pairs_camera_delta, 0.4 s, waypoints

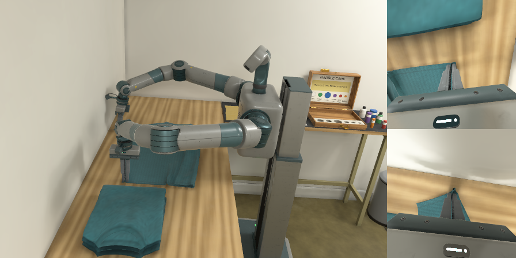R -437 1 2142, -20 88 43, 0 -44 90, 4. L -314 228 1694, -6 90 44, -100 -6 -2, 5. Base. Camera 977, 6 -90 -44

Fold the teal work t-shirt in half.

R: position x=+0 y=+4 z=+1 rotation rx=+0.3 ry=+0.0 rz=+0.3 grip=+2 | L: position x=+6 y=+3 z=+1 rotation rx=-0.4 ry=-0.1 rz=+0.0 grip=+1 | base forward=+0 left=+0 turn_left=+0.0
